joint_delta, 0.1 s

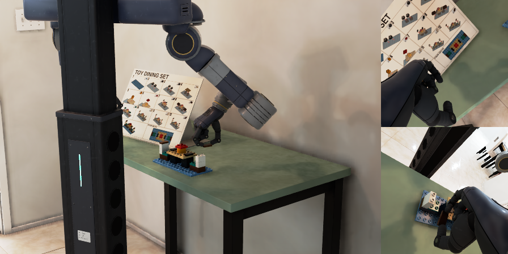R joints 66 47 -94 98 83 -101 -105, 305 -178 842, 4 3 -100, -79 62 -1, 16, tips 17 25 106, 18 67 108, 6 44 67, -10 42 59, -21 41 54. L joints 22 7 15 113 35 -104 -59, 382 289 888, 0 0 -100, -82 57 0, 25, tips 16 -19 106, 17 -75 108, 6 -43 74, -10 -40 66, -21 -39 60. Torso joints 609. Base. Camera -1490 -1035 1413, 86 44 -24, 45 -89 -1

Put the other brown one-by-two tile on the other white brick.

R503551417543531526486497t500502499i501496499m500500500r500500500l500500500 L500501500501500499501501t500500501i500500500m500500500r500500500l500500500 B500500500
